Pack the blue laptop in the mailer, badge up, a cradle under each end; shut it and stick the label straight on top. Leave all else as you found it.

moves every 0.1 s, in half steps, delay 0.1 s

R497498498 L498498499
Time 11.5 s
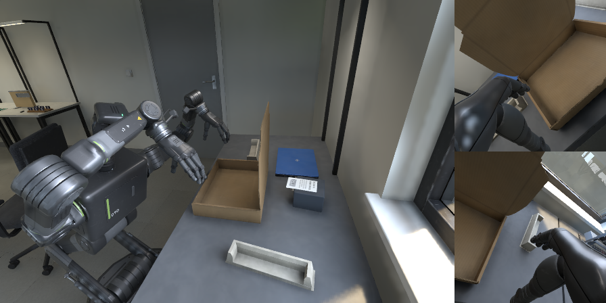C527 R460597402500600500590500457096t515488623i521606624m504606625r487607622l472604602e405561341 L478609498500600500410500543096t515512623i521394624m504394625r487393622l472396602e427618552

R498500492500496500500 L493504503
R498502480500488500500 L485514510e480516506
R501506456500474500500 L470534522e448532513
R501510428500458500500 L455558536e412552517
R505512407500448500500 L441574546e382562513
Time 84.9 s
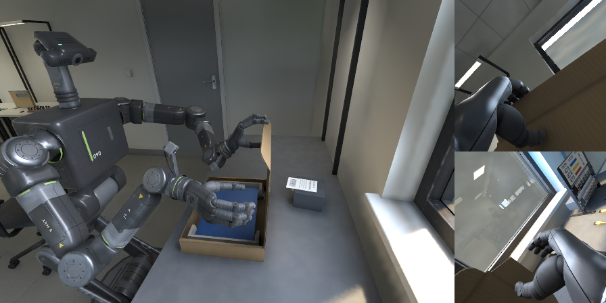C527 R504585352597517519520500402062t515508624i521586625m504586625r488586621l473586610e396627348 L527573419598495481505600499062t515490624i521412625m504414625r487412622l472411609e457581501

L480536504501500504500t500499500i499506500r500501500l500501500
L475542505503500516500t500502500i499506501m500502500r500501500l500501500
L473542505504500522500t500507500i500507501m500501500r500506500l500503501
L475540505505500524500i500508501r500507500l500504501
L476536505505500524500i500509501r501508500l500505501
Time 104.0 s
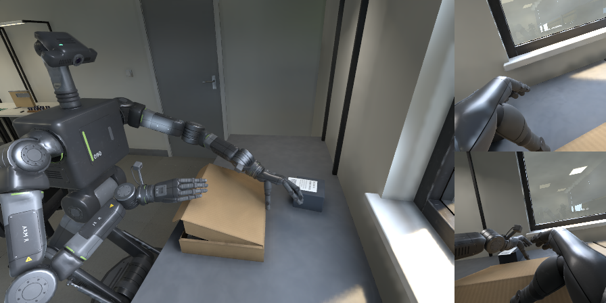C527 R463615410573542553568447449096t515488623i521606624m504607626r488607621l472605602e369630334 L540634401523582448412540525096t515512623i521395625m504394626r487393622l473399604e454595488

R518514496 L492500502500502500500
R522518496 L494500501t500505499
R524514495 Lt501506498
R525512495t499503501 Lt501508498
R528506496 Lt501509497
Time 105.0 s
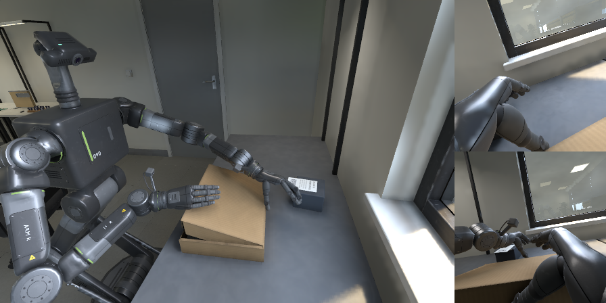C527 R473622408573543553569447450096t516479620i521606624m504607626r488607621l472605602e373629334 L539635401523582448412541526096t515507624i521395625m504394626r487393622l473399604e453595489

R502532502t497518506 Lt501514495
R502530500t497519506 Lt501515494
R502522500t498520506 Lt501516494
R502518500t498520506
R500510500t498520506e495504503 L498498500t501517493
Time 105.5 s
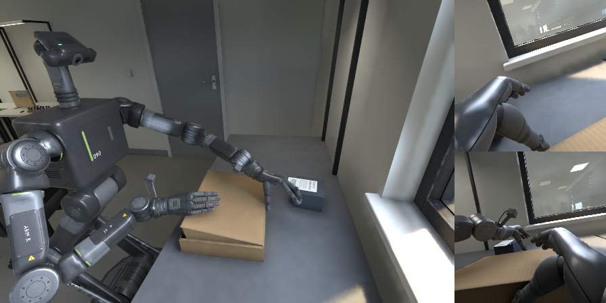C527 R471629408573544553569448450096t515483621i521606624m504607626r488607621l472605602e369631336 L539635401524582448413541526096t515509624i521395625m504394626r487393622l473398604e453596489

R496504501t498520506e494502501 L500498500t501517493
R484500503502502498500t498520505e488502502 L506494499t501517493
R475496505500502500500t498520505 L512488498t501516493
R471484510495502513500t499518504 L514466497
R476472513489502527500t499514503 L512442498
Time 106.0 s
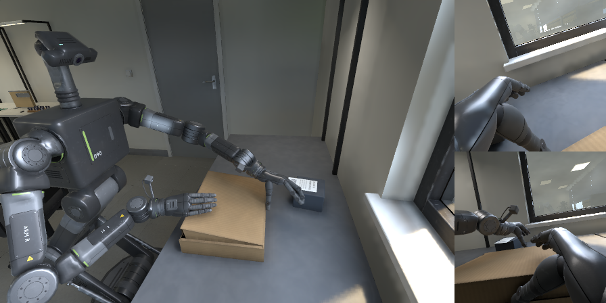C527 R468630409572546552570448450096t514493625i521606624m504607626r488607621l472605602e367631336 L542634401523582448412541526096t515519620i521395625m504394626r487393622l473398604e454594487

R484464520484500540500t500508502 L512424498t501505498
R489464525481498547500t501499500e596480511 L510420500t500494503
R490470522482498540500t502488497 L508434500t499488505
R491478516485498529500t502485497 L504454501t499489505
R491488508493498516500t501488497 L500474500
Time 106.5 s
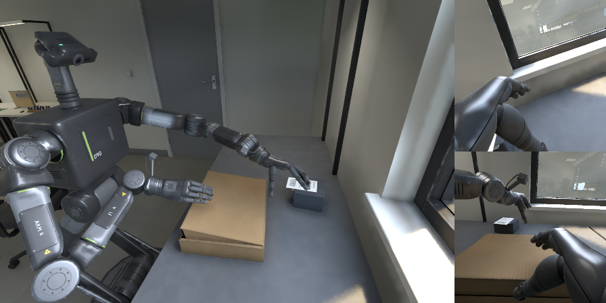C527 R464624413552573544584467456094t514497626i521606624m504607626r488607621l472605602e383628337 L545618400523582448412540526096t516517621i521395625m504394626r487393622l473398603e457585487

hold
L498494500
Rt500499500
hold
hold
R496508501
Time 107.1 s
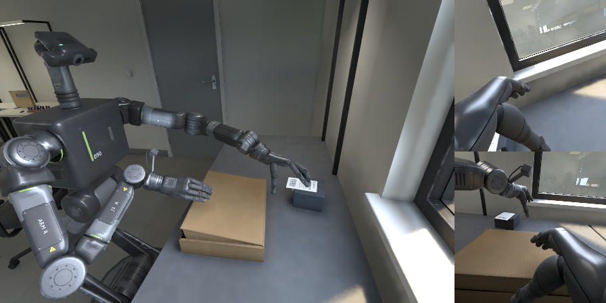C527 R463623413548576543585470457096t515488623i521606624m504607626r488607621l472605602e387627338 L545616400523582448412540526096t515513623i521395625m504394626r487393622l473398603e457583488

R492518502
R489534504
R487542505
R488546502e473506495
R490540502e478504494
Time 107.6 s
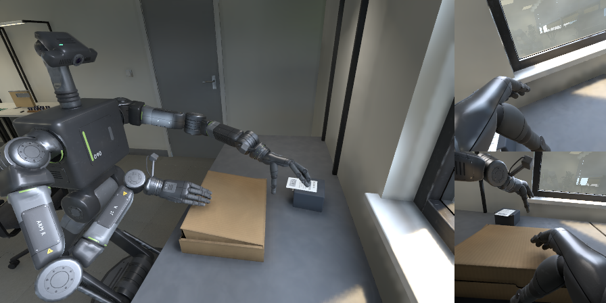C527 R462629414548576543585470457096t515488623i521606624m504607626r488607621l472605602e382629338 L545616400523582448412540526096t515513623i521395625m504394626r487393622l473397603e457583488

R492538502
R494536501r498497501
R496532501r498496501
R496528501r497495502
R496518501
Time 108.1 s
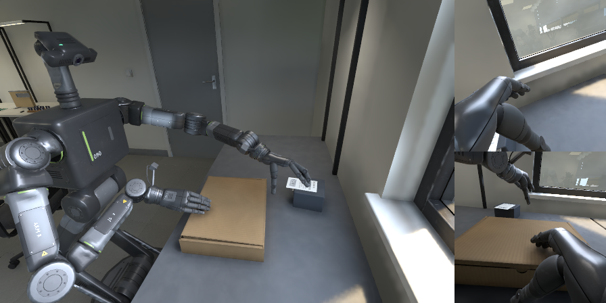C527 R460638414549576543585469458096t515488623i521606624m504607626r489609621l472605602e377630338 L545616400523582448412540526096t515513623i521395625m504394626r487393622l472397603e457583487

R498512500r497495502
Rr497494502
Rr496493502
Rr496492502
R498508500r495491502
Rr495491503
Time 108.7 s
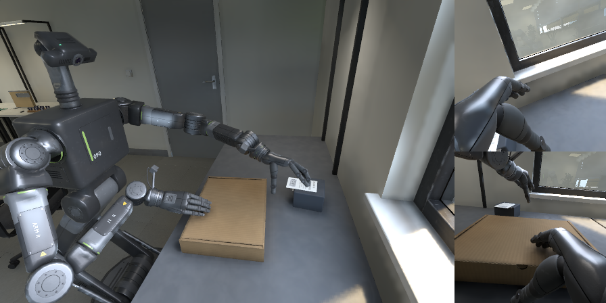C527 R460640414550576542585468458096t515488623i521606624m504607626r489610620l472605602e376631338 L545616400523582448412540526096t515513623i521395625m504394626r487393622l472397603e457583487

L498498500
Rr495490503
Rr495489503
Rr494488503
hold
Rr494488503
Rr494487504
hold
Rr495486504
hold
Rr495486503
Rr495486503
Rr495485503
hold
hold
Rr495485503
hold
hold
Rr495484503
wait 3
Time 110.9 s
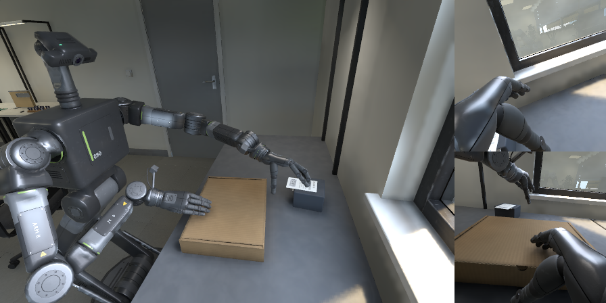C527 R461639414550575542585467458096t515487623i521606624m504607626r488607621l472605602e376631337 L545616400523582448412540526096t515513623i521395625m504394626r487393622l472397603e457583488

hold
hold
Rr495484503
hold
Rr495483503
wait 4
Rr495483504
hold
hold
R494498501
R496484501r495483503 Lt500494502i500503501m500503500r500503500l500503502
R496462501e523492502 L495496505500498498500t500489502i500509501m500508500r500508500l500507504
R496448503e529490502 L488494513501498496500t500486501i500512500m500511499r500512500l500510505
R496452503r501502500e525492503 L475492529506496489500t500489500i500510500m500511500r500512500l500510504
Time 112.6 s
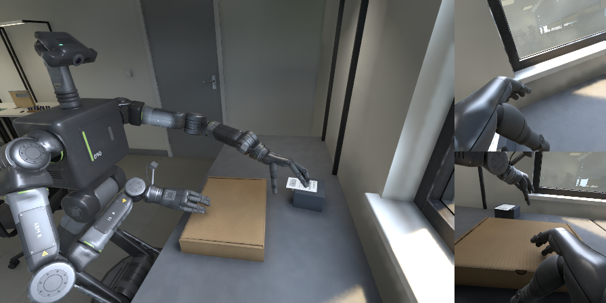C527 R460636414549576543585469458096t515487623i521606624m504607626r484594624l471604602e378630338 L545616400523582448412541526094t515507625i521399626m504397626r487397622l472400605e457584488

R498474502r503509499 L463492548510494480500t500491500i500509500m500512500r500512500l500510503
R498488500r504511498 L458498567515490471500t500489500i500512500m500512500r500512500l500511501
Rr501510498 L463508579517488464500t500488500m500512500r500512500l500513500e465558578
Rr501507498 L482530585518486460500t500490500i500510500m500512500r500512500l500511500e458564564
L506550589518486460500t500491500i500511500m500512500r500512500l500512500
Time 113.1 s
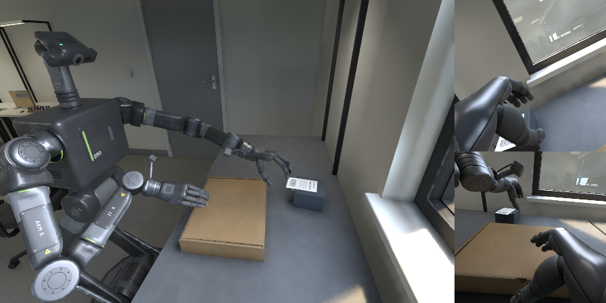C527 R460630414548576543585470457096t515488623i521606624m504607626r487604623l472605602e381629338 L537616416546579460422557524054t515487625i521419626m504418625r487419622l472421609e452593504

Rr501502499 L528566590516488466500t500491500i500512500m500512500r500512500l500505500
L542570585513492475500t500490500i500511500m500512500r500511500l500505500
L536556568509494484500t500490500i500506500m500505500r500505500l500504500
L523534542504496491500t500495500i500504500m500504500r500503500
R498498500 L508514521501498496500t500499499
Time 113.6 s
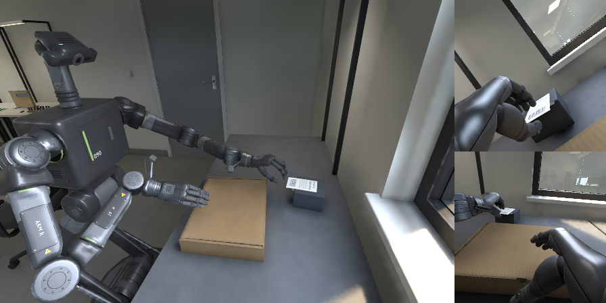C527 R460630414548576543585470457096t515488623i521606624m504607626r487607622l472605602e381629338 L545630436566570473434571525025t515473625i521434626m504433625r487434622l472431609e442608511

L502504508502500498500t500495498i500504499m500503499
Lt500498500i500500499m500501500
Li500499500
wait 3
R498498498 L497496496
hold
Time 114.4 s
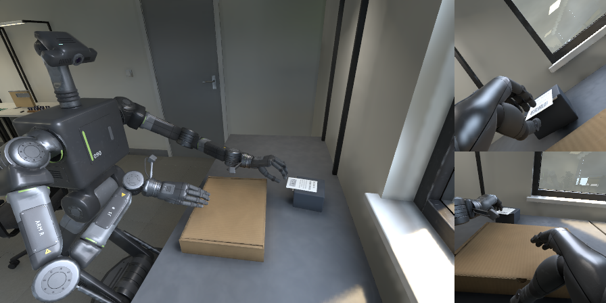C527 R460630414548576543585470457096t515488623i521606624m504607626r487607622l472605602e381629338 L546632438567570473435572526021t515471625i521435626m504435626r487435622l472432609e441610511

hold
hold
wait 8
L502500498
L507504496
L513510493
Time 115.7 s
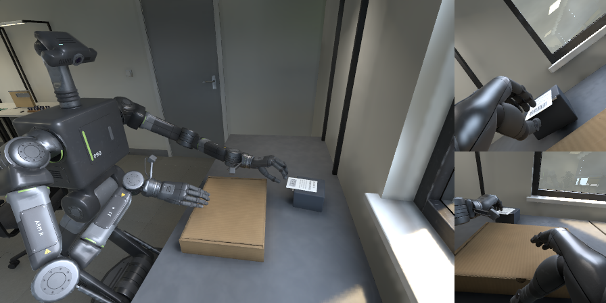C527 R460630414548576543585470457096t515488623i521606624m504607626r487607622l472605602e381629338 L546632438567570473435572526021t515471625i521435626m504435626r487435622l472432609e441610510

L519514492
L522510489
L524506489e512496467
L523500491e511494473
L515498495e508496480
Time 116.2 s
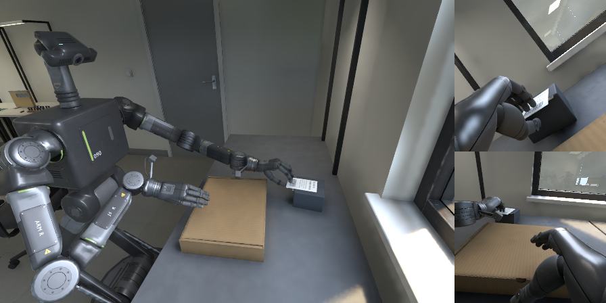C527 R460630414548576543585470457096t515488623i521606624m504607626r487607622l472605602e381629338 L552635435566570473435572526021t515471625i521435626m504435626r487435622l472432609e443611503

L507498496e504498487
Le501498494
L500498500
R498498500
hold
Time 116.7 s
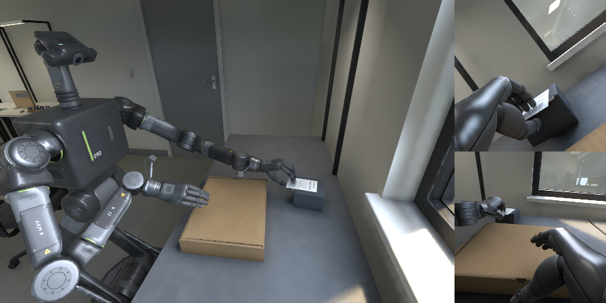C527 R460630414548576543585470457096t515488623i521606624m504607626r487607622l472605602e381629338 L554635435567570473435572526021t515471625i521435626m504435626r487435622l472432609e444610500

Lt500497500i500503500m500503500r500503500l500503500
Lt500494500i500505500m500506500r500505500l500505500
Li500506500r500505500l500505500
Lt500495500i500506500m500506500r500505500l500505500
Lt500495500i500506500m500501500r500505500l500505500
L498498500t500495500i500506500r500505500l500505500
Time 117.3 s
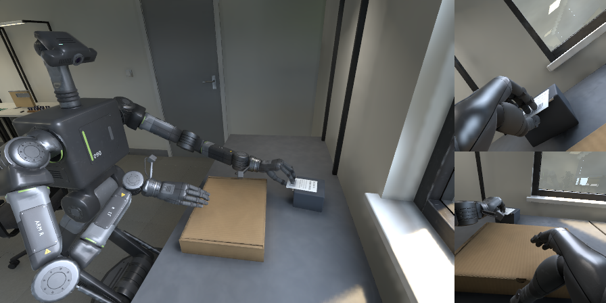C527 R460630414548576543585470457096t515488623i521606624m504607626r487607622l472605602e381629338 L554635434567570473435572526009t515465625i521442626m504440626r487441622l472439609e444610500

Lt500493499i500502499m500500499r500506500l500505500
Lt500494498i500504498m500504499r500506500l501506500
Lt500491497i499506498m500504499
Lr501503499
Lr501503499
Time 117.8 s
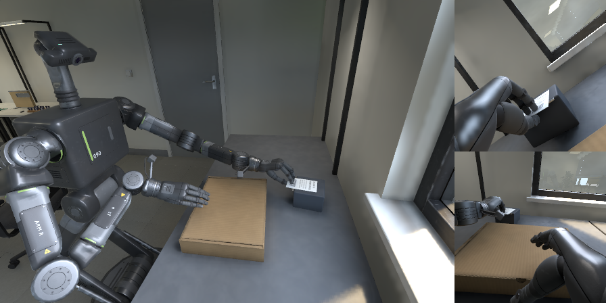C527 R460630414548576543585470457096t515488623i521606624m504607626r487607622l472605602e381629338 L554634434567569473436572526006t515464625i521444625m504442626r487446623l473446609e444610500

hold
Lt501492497i500504498
Lt501491497i500505498m500503499
Lt501489496i500507497m501505498l500501500
Lt501488496
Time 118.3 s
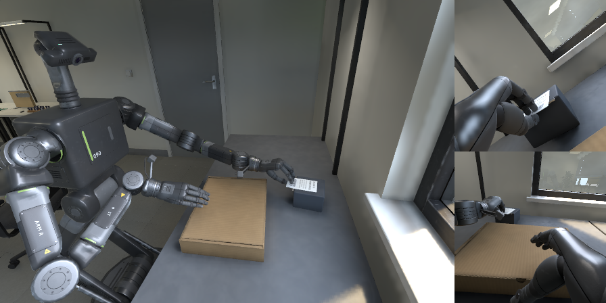C527 R460630414548576543585470457096t515488623i521606624m504607626r487607622l472605602e381629338 L554634434567569473436572526004t515462624i521445625m504443626r488447622l473447609e444610500

hold
Lt501487495i499508497m500505498r500504498
hold
hold
hold
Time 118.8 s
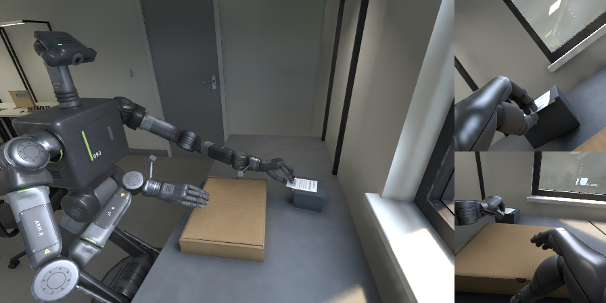C527 R460630414548576543585470457096t515488623i521606624m504607626r487607622l472605602e381629338 L554634434567569473436572526001t515460623i521445625m504443625r487447622l473448609e444610500

hold
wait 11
Lt502489497i500509497m500506498
hold
hold
hold
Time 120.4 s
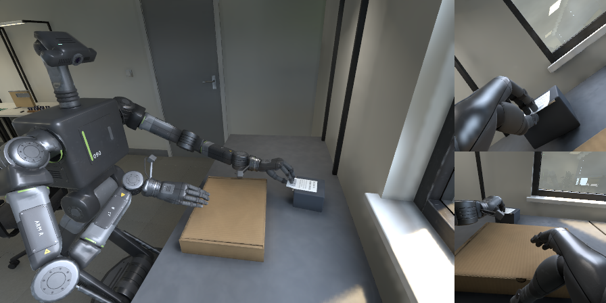C527 R460630414548576543585470457096t515488623i521606624m504607626r487607622l472605602e381629338 L554634434567569473436572526001t515461624i521446625m504444626r487447622l473448609e444610500

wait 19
Lm501506497
hold
L498506500
L498502500
L496494501
L492480502
L489462504
L483442505
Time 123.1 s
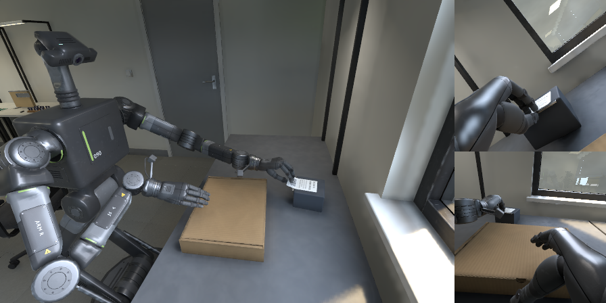C527 R460630414548576543585470457096t515488623i521606624m504607626r487607622l472605602e381629338 L554632435567569473436572526000t516459624i522446625m505445625r487447622l473448609e444609502

L481428508
L481422508
R505496495 L477424507e513454542
R519490484496498503500 L464426503500498500500i499508497e507460544
R539482470495496505500 L447432500500496500500e498472543
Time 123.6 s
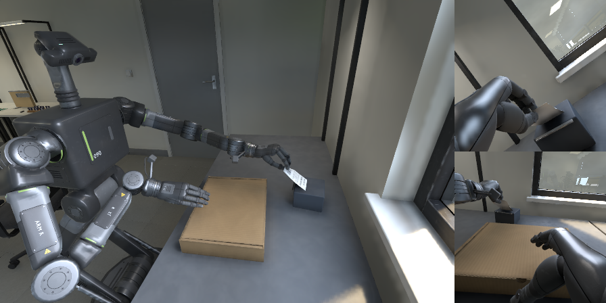C527 R460629414548576543585470457096t515488623i521606624m504607626r487607622l472605602e382629338 L550616436567569473435572526000t516458624i521447625m505447624r488450621l473448609e447599512

R566472452491492508500 L425442495500494498500e489488539
R586466440492490510500 L410456489500494498500e486500531
R601462435490488512500 L398472482500492498500e482514522
R607466436488486513500 L391488477500490498500e484524509
R617468442486486511500 L387500467500490498500e485534495
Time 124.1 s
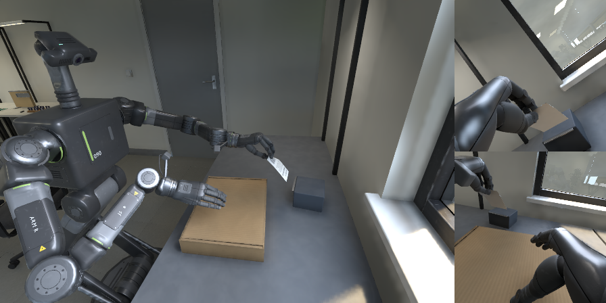C527 R478624402539582541590474466096t515488623i521606624m504607626r487607622l472605602e393617330 L531604435569569477435573522000t516458624i521448625m505447624r488450621l473448609e445597521

R618474450486486511500 L386510460500490498500e487542478
R621480462486486513500 L389518445500490498500e491548455
R621486472484484513500 L393520432498490498500e495552434
R613492485484484511500 L403518422498490498500e497550415
R599498496484486509500 L419514422500492498500e498542409
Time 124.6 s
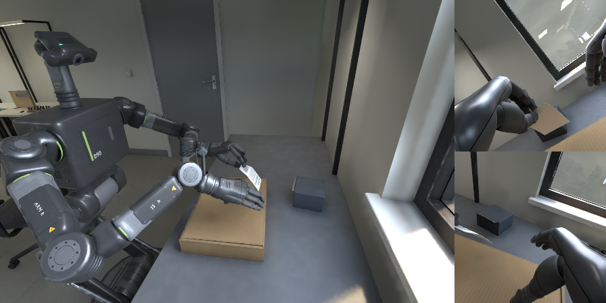C527 R507618390525590535596481480096t515488623i521606624m504607626r487607622l472605602e411600331 L504606424572567482434574516000t516458624i521448625m505447624r488450621l473448609e442607514

R572500504487490507500 L443508438500494500500e499528423
R542502506491494504500 L465504458500496500500
R517502505 L484500481
L493498493
R498500502500500500500
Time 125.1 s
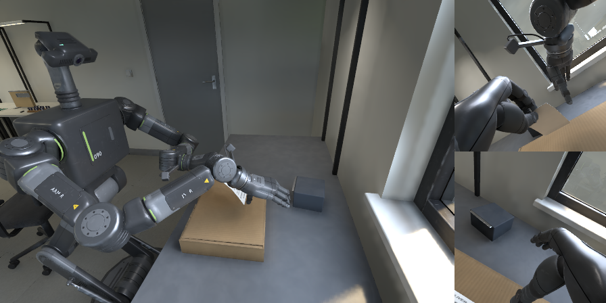C527 R524618389516594528598486490096t515488623i521606624m504607626r487607622l472605602e423591341 L491609410573567486434574512000t516458624i521448625m505447624r488450621l473448609e442614498

hold
hold
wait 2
L500498502
L501498504
hold
